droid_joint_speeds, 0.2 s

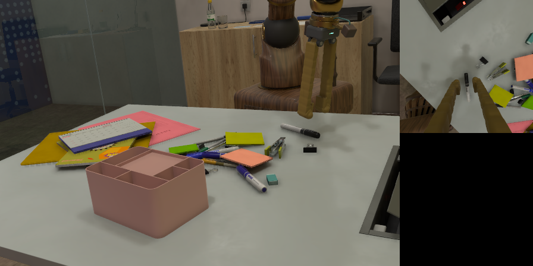R joints -49 28 115 -8 46 151, 498 511 85, -2 -17 -99, 100 -9 0, 42. Camera 1446 1223 425, -59 -75 -31, -76 64 -10

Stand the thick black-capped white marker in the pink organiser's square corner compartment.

[0.02, 0.04, 0.03, 0.03, -0.06, 0.10, 0.70]
